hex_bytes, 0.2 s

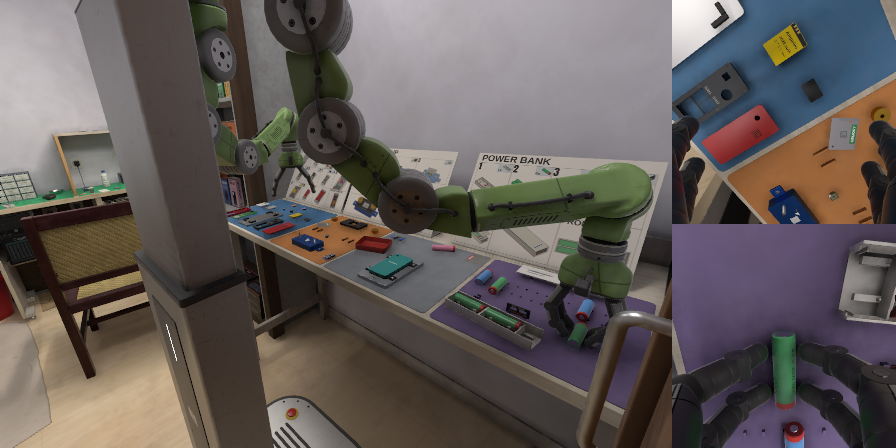R 415 390 457, 0 100 0, -67 0 74, 22, tips 18 -19 146, 18 19 146, -18 19 147, -18 -19 147. L -177 271 1160, 0 100 0, 99 0 15, 126, tips 18 74 147, 18 -74 147, -18 -74 147, -18 74 147. Base. Camera 409, -2 34 94, 100 6 0

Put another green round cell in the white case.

7FB802809800800800E1680081C8008007F18008007E180080081F800800800800800800800000800800800800800800800800800800800800800800800
